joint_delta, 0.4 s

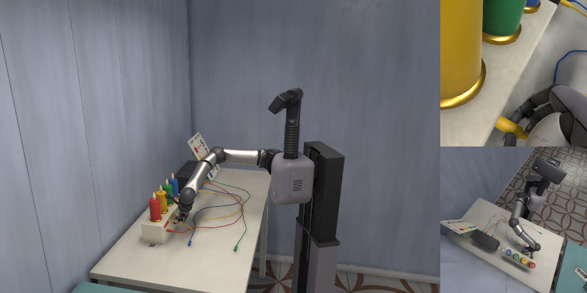R joints 98 18 64 79 82 87 12, 574 -81 42, 51 8 -86, -45 -83 -34, 3, tips 12 28 89, 15 50 93, 5 38 53, -9 36 47. Torso joints 776. Base. Camera 625 1319 881, -18 -93 -31, -98 19 -1

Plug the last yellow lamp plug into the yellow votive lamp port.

R526532519566501528513509t502494501i499507499m500499506r500499504
